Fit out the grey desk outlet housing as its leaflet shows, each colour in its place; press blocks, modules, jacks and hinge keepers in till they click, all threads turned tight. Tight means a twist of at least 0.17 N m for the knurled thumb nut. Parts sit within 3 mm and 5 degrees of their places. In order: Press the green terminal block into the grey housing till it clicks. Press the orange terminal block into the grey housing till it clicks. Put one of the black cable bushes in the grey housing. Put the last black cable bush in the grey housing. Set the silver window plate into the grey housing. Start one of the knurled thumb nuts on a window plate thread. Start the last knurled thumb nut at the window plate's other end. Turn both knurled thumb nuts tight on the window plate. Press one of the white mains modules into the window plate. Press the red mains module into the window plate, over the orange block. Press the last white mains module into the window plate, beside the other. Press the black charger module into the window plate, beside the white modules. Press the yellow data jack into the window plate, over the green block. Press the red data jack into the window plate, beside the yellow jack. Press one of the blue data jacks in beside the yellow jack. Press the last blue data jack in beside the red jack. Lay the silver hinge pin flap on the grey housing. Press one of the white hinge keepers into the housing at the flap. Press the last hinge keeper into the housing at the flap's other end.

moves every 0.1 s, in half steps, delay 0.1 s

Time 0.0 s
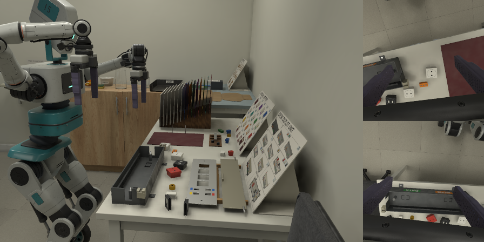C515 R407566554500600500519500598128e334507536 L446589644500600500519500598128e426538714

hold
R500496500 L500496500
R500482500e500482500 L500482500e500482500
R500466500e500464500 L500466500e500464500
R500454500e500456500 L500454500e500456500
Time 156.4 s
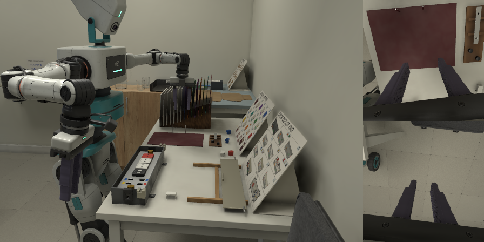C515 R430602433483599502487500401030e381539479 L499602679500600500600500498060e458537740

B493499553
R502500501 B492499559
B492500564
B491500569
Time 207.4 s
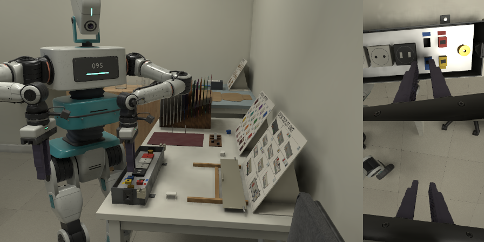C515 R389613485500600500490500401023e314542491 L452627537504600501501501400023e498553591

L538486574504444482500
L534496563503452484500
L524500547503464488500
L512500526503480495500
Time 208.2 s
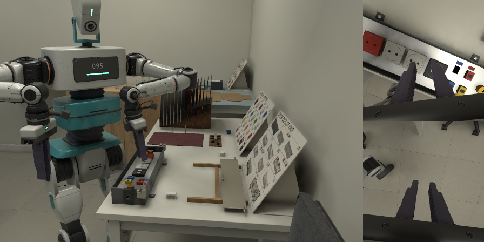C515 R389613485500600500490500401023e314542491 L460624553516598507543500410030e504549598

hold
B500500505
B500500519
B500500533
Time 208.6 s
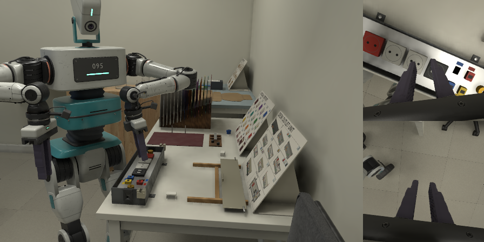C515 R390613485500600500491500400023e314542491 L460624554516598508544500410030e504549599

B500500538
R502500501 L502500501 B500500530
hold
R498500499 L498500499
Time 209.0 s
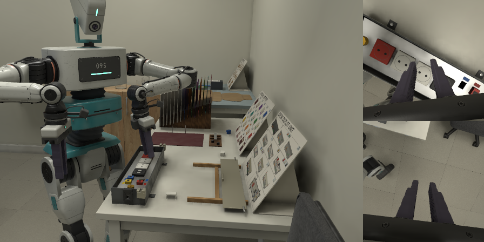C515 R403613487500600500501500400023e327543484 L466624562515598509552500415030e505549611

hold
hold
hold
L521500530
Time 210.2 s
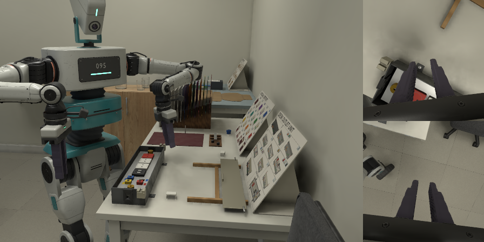C515 R402613486500600500500500400023e327543484 L488624594515598508552499414030e513546650

L560500587e473486616
L560500587e463486613
L560500587
L562500588
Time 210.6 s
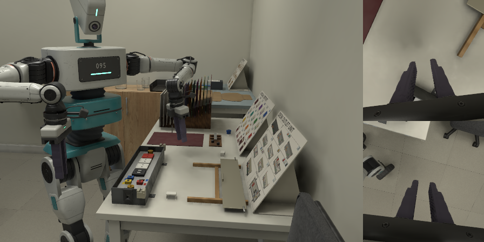C515 R402613486500600500500500400023e327542484 L502624613515598508552499414030e508542676

L561500589
L560500587
L560500587
L562500588
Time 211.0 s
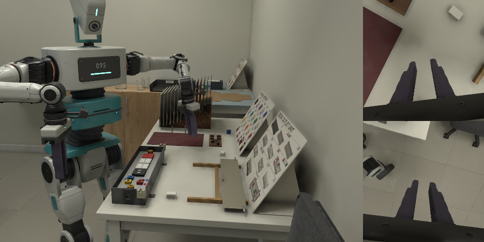C515 R402613486500600500500500400023e327542484 L515624633515598509552500415030e495540697

L562500588
L560500587
L560500587e460500532
L560500587e468502525
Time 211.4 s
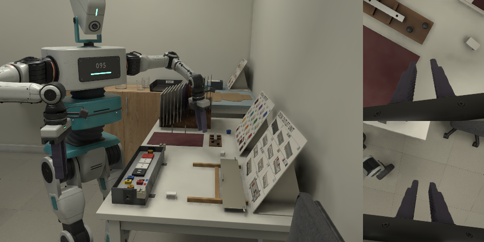C515 R402613486500600500500500400023e327543484 L530624654515598509552500415030e481538709

L560500587e475500519
L562498588e483498512
L562500588e489500508
L560500587e498502504
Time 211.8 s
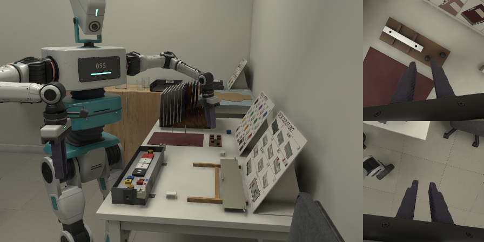C515 R402613486500600500500500400023e327542484 L542624671515599509552500415030e477538712

L561500585e503502499
L561500585e511502492
L560500587e517502488
L562502588e526504483
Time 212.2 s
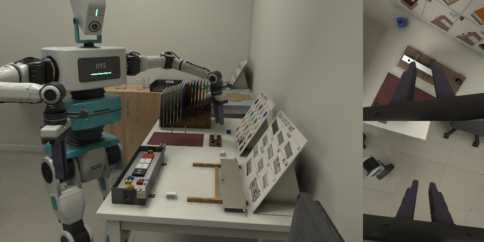C515 R402613486500600500500500400023e327543484 L556624691515599509552500415030e478539712

L560508584
L552526576
L545544564502500501500
L530550539
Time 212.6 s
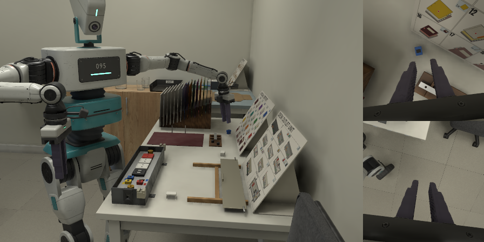C515 R402613486500600500500500400023e327543484 L568628708515599508552500415030e485539707

L515546516
L502528505
L499508502501500498500
hold
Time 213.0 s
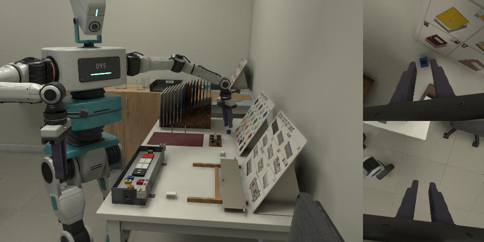C515 R402613486500600500500500400023e327543484 L571636712514599509552500415030e492541700

L501500498
hold
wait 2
L501500498
hold
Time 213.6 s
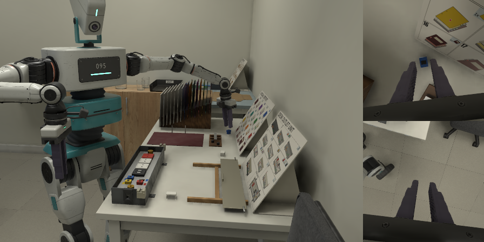C515 R402613486500600500500500400023e327543484 L571636712515598509552500415030e491541701

hold
hold
L501516503500498500500
L503532504500496500500
L503532504
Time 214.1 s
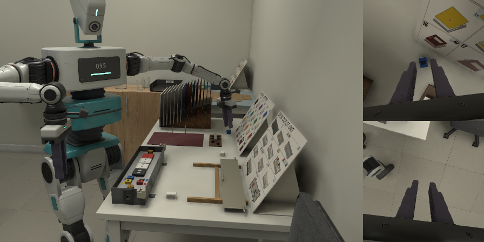C515 R402613486500600500500500400023e327543484 L571637712515598509552500415030e492541700

L503524504
L502514501
hold
L502502501
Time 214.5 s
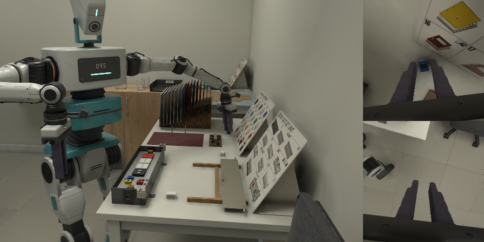C515 R402613486500600500500500400023e327543484 L571643712515599509553500415030e495543697

L499500502500500500470
hold
L500500500
hold
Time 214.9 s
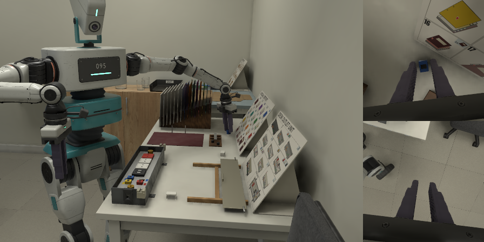C515 R402613486500600500500500400023e327543484 L571643713515599509553500415030e495543697

hold
hold
hold
hold
L500464500
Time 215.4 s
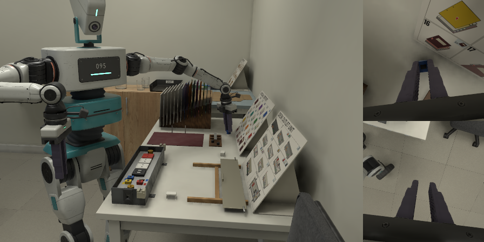C515 R402613486500600500500500400023e327543484 L571643712515599509553500415017e495543697

L498426499
L491408487
L483410472500502500500
L470432448501506503500
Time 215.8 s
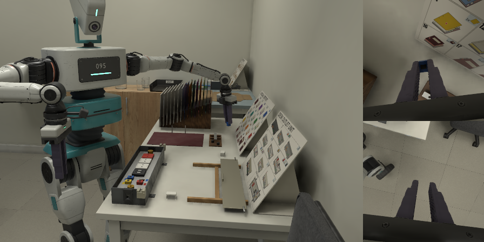C515 R402613486500600500500500400023e327543484 L570625710515598509553500415017e487540705

Re499500502 L456458426501508503500e461502530
L447482412501510503500
L442494408499510502500
L442500408500510504500
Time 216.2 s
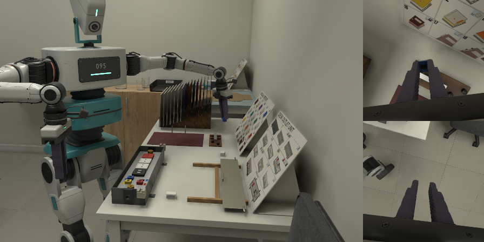C515 R402613486500600500500500400023e327543484 L561619694515598510548501412017e480540710

L442502408500510504500
L443502406500510504500
L442502408498510504500
L443502406498510504500
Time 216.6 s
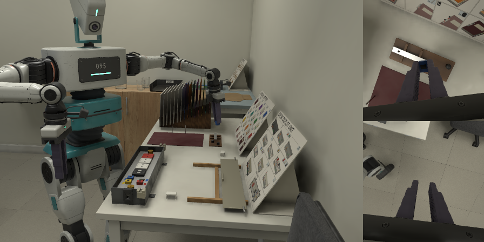C515 R402613486500600500500500400023e327543484 L547619672514599509540503408017e479539711

L442502408501510503500
L444500409501510503500
L444500409501510503500
L444502409501508503500
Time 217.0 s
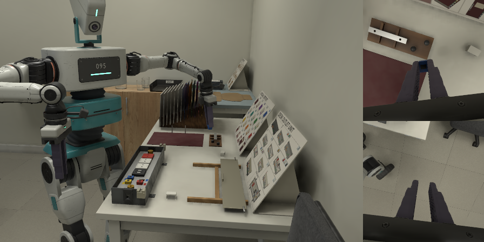C515 R402613486500600500500500400023e327543484 L534619652514599509533504406017e484539707

L443502411500508504500
L444500409498510504500
L444500409499510502500
Re501500498 L446500410501510503500e554498437
